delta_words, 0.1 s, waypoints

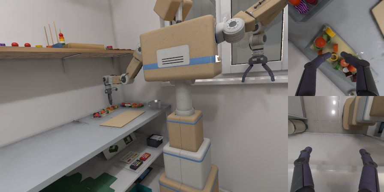R 686 153 943, 0 100 0, -82 0 58, 126, tips 0 -74 146, 0 74 147. L -360 300 1440, 0 100 0, 40 0 -92, 24, tips 0 20 146, 0 -20 146. Base. Camera 381, -2 18 98, 99 12 0

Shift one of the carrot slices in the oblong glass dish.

R down 1 away 1 tipaway 0 L left 1 down 13 close 1t500500500i500500500 B501500500
